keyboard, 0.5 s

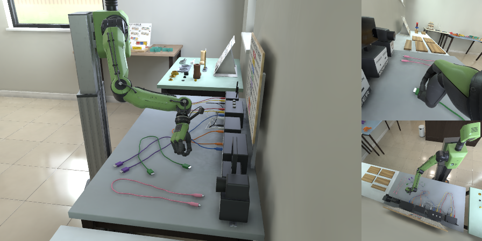R 27 614 1016, 30 92 -27, -53 -8 -85, 0, tips 17 42 106, 19 52 107, 6 43 72, -10 40 63. Base. Camera 663, 0 41 91, 100 0 0

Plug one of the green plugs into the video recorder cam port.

> a32 f18 w4 k2 q1 l2 z13 thumb -2 -24 7 index -3 24 8 middle 0 0 3 ring 0 0 3
